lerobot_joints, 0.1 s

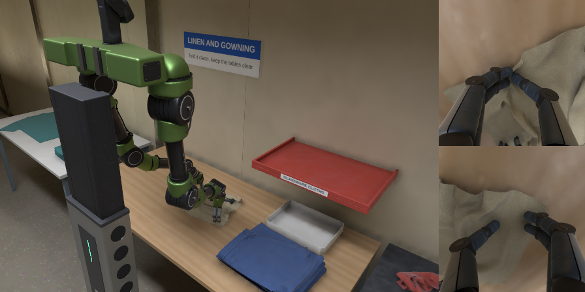R joints -16 1 70 17 -33 154, 482 -90 20, 0 0 -100, -87 -50 0, 39, tips 0 -29 145, 12 28 147, -12 28 147. L joints -8 10 58 16 -30 157, 549 137 17, 0 0 -100, 94 -34 0, 0, tips 0 7 145, 12 -7 146, -12 -9 146. Torso joints 804. Base. Camera -600 -1007 1107, 69 58 -43, 65 -76 1
{"right_j1.pos": -15.6, "right_j2.pos": 0.5, "right_j3.pos": 70.3, "right_j4.pos": 17.5, "right_j5.pos": -32.9, "right_j6.pos": 154.2, "right_grip.pos": 31, "right_thumb_x.pos": 0.0, "right_thumb_y.pos": -28.6, "right_thumb_z.pos": 145.4, "right_index_x.pos": 11.5, "right_index_y.pos": 28.0, "right_index_z.pos": 146.6, "right_middle_x.pos": -11.5, "right_middle_y.pos": 27.6, "right_middle_z.pos": 146.5, "left_j1.pos": -8.3, "left_j2.pos": 9.9, "left_j3.pos": 58.4, "left_j4.pos": 15.7, "left_j5.pos": -29.8, "left_j6.pos": 157.3, "left_grip.pos": 0, "left_thumb_x.pos": 0.0, "left_thumb_y.pos": 7.4, "left_thumb_z.pos": 145.2, "left_index_x.pos": 11.5, "left_index_y.pos": -7.1, "left_index_z.pos": 146.1, "left_middle_x.pos": -11.5, "left_middle_y.pos": -9.4, "left_middle_z.pos": 145.8, "t1.pos": 803.9, "forward.pos": 0.0, "left.pos": 0.0, "turn_left.pos": 0.0}

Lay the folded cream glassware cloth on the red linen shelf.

{"right_j1.pos": -15.6, "right_j2.pos": 0.8, "right_j3.pos": 69.8, "right_j4.pos": 17.6, "right_j5.pos": -32.6, "right_j6.pos": 154.0, "right_grip.pos": 31, "right_thumb_x.pos": 0.0, "right_thumb_y.pos": -28.1, "right_thumb_z.pos": 145.4, "right_index_x.pos": 11.5, "right_index_y.pos": 27.6, "right_index_z.pos": 146.5, "right_middle_x.pos": -11.5, "right_middle_y.pos": 27.9, "right_middle_z.pos": 146.4, "left_j1.pos": -8.4, "left_j2.pos": 10.0, "left_j3.pos": 57.9, "left_j4.pos": 15.8, "left_j5.pos": -29.5, "left_j6.pos": 157.1, "left_grip.pos": 0, "left_thumb_x.pos": 0.0, "left_thumb_y.pos": -19.9, "left_thumb_z.pos": 127.6, "left_index_x.pos": 11.5, "left_index_y.pos": 13.9, "left_index_z.pos": 135.4, "left_middle_x.pos": -11.5, "left_middle_y.pos": 11.4, "left_middle_z.pos": 135.5, "t1.pos": 803.7, "forward.pos": -0.1, "left.pos": 0.0, "turn_left.pos": 0.0}
